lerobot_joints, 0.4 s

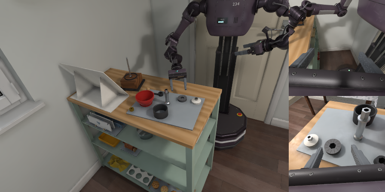R joints -1 38 -11 110 -32 -32 -133, 568 -202 944, 75 31 -58, 37 -93 -2, 70. L joints 9 67 -14 128 -69 42 -147, 289 104 1088, -31 -88 -36, -95 33 0, 110. Torso joints 792. Base. Camera 1443 98 1574, -69 -44 -58, -44 89 -15
{"right_j1.pos": -0.8, "right_j2.pos": 37.9, "right_j3.pos": -10.5, "right_j4.pos": 109.8, "right_j5.pos": -31.6, "right_j6.pos": -32.2, "right_j7.pos": -132.5, "right_grip.pos": 63, "left_j1.pos": 9.4, "left_j2.pos": 66.9, "left_j3.pos": -13.9, "left_j4.pos": 127.6, "left_j5.pos": -68.9, "left_j6.pos": 42.1, "left_j7.pos": -147.2, "left_grip.pos": 100, "t1.pos": 792.4, "forward.pos": 0.0, "left.pos": 0.0, "turn_left.pos": 0.0}

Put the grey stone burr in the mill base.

{"right_j1.pos": 2.2, "right_j2.pos": 35.3, "right_j3.pos": -14.6, "right_j4.pos": 108.6, "right_j5.pos": -28.6, "right_j6.pos": -35.3, "right_j7.pos": -135.4, "right_grip.pos": 63, "left_j1.pos": 9.3, "left_j2.pos": 66.9, "left_j3.pos": -13.8, "left_j4.pos": 127.7, "left_j5.pos": -68.9, "left_j6.pos": 42.1, "left_j7.pos": -147.2, "left_grip.pos": 100, "t1.pos": 792.6, "forward.pos": 0.0, "left.pos": 0.2, "turn_left.pos": 0.0}
